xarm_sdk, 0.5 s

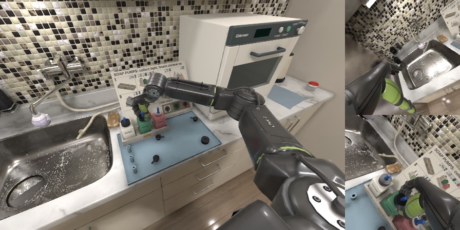R 587 -140 978, 0 0 -100, 94 33 0, 31, tips 15 25 124, 24 70 125, 6 72 125, -10 42 57, -22 41 51. L 363 423 1268, 0 0 -100, -100 0 0, 96, tips 15 12 123, 21 -106 124, 4 -106 125, -13 -107 122, -28 -104 102. Base. Head -28 41. Camera 96 -38 1405, 66 -36 -66, -47 -88 0
right.set_servo_cartesian([587.3, -139.9, 978.1, 180.0, -0.1, 109.4])
right.set_gripper_position(275)
right.move_thumb(15.0, 24.9, 124.1)
right.move_index(23.9, 70.1, 125.2)
right.move_middle(5.6, 71.9, 125.0)
right.move_ring(-10.2, 41.6, 56.6)
right.move_little(-21.7, 41.3, 51.5)
left.set_servo_cartesian([363.4, 422.6, 1268.0, 179.9, -0.1, -90.0])
left.set_gripper_position(850)
left.move_thumb(15.0, 12.0, 123.1)
left.move_index(21.1, -105.6, 124.2)
left.move_middle(4.0, -106.2, 125.3)
left.move_ring(-12.6, -106.9, 121.5)
left.move_little(-28.1, -104.4, 102.2)
base.move(0.0, 0.0, 0.0)
head.move(-28.0, 41.1)

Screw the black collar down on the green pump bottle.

right.set_servo_cartesian([588.7, -140.1, 975.2, 179.9, 0.1, 56.4])
right.set_gripper_position(144)
right.move_thumb(17.9, 51.4, 115.2)
right.move_index(21.8, 57.2, 122.2)
right.move_middle(5.6, 57.9, 121.1)
right.move_ring(-10.2, 43.6, 55.6)
right.move_little(-21.5, 41.8, 50.9)
left.set_servo_cartesian([363.5, 422.3, 1268.2, 179.9, -0.1, -90.0])
base.move(0.1, 0.0, 0.0)
